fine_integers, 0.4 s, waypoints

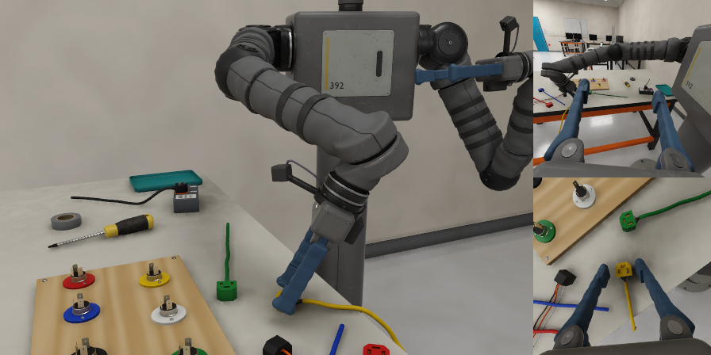R 659 -254 30, -9 -43 -90, -98 21 0, 52. L 328 103 323, 8 -99 -7, -99 -7 -11, 124. Camera 1303 -350 389, -96 10 -27, 10 99 -1
65885,-25385,3036,17264,-21461,4062,5195,32771,10312,32306,12646,-13081,13113,12400

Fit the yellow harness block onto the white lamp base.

65848,-25529,2080,17269,-21470,4084,5195,32777,10321,32306,12644,-13084,13110,12400
